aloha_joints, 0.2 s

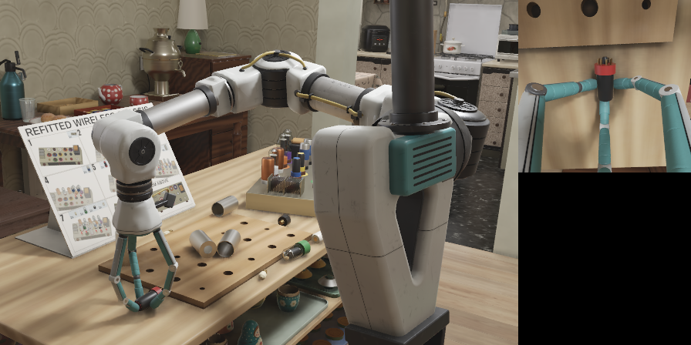R joints 107 9 -106 93 -83 79 105, 464 95 16, 1 -6 -100, -92 39 -3, 23, tips 0 -18 199, 16 10 199, -15 9 199. Torso joints 249. Base. Camera -342 698 548, 64 -72 -28, -74 -67 3
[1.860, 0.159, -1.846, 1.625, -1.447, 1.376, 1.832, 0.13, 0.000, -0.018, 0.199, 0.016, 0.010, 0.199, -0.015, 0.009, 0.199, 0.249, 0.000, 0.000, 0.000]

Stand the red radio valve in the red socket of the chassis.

[1.871, 0.161, -1.837, 1.626, -1.437, 1.386, 1.830, 0.05, 0.000, -0.011, 0.197, 0.008, 0.003, 0.196, -0.008, 0.005, 0.196, 0.249, 0.000, 0.000, 0.000]
